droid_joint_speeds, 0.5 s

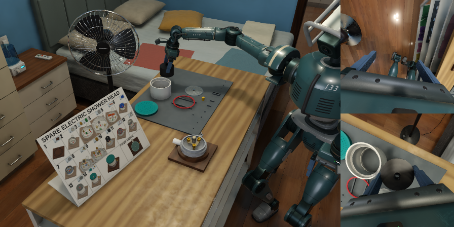R joints 68 99 -70 57 -83 76 -15, 284 -776 920, 23 -12 -97, -46 -89 0, 81. L joints 135 52 -123 102 -64 90 -125, 436 276 1037, 0 0 -100, 22 -98 0, 110. Torso joints 326. Base. Camera 1212 490 1802, -48 -63 -61, -80 60 0

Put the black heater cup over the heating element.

[0.14, 0.08, 0.13, 0.81, -0.22, 0.21, 0.76, 0.31, 0.00, 0.00, 0.00, 0.00, 0.00, 0.00, 0.00, 0.00, -0.001, 0.000, 0.000, 0.000]
